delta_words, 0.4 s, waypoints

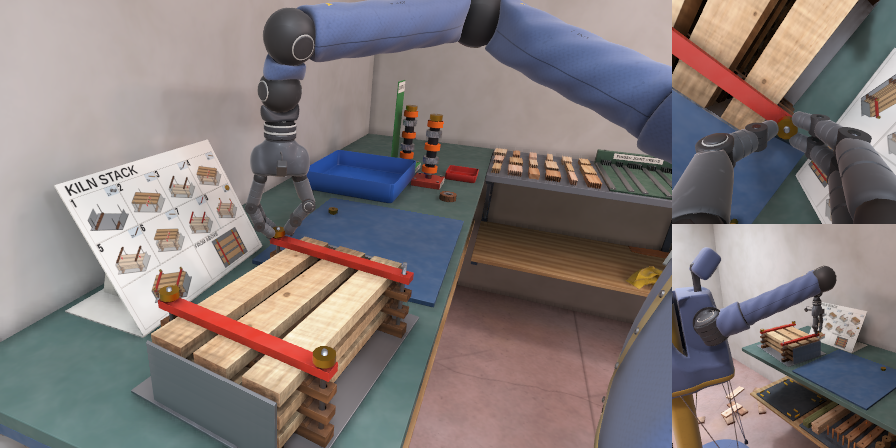R -96 361 835, 0 100 0, -100 0 -9, 15, tips 0 -19 176, 15 19 177, -15 19 177. Base. Camera 1372, 2 39 92, 100 -5 0

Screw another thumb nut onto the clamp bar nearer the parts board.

R near 3 cw 33 close 15t500520491i500485494m500484493 B500500500
